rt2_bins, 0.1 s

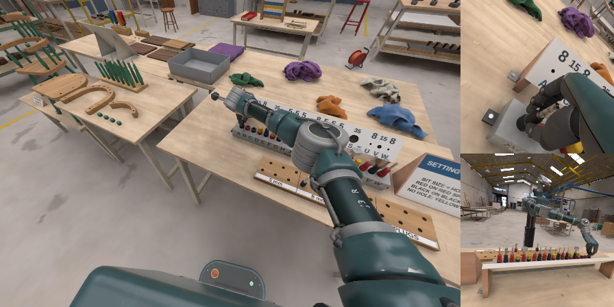R 727 88 88, 5 0 -100, 96 -26 4, 10, tips 15 34 124, 25 59 125, 6 58 124, -10 43 56, -22 42 51. Base. Camera 127 15 615, 60 13 -79, 22 -98 0

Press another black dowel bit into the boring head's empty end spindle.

0 127 128 126 128 128 128 255 128 128 128 128 128 128 128 128 128 128 128 128 128 128 128 128 128 128
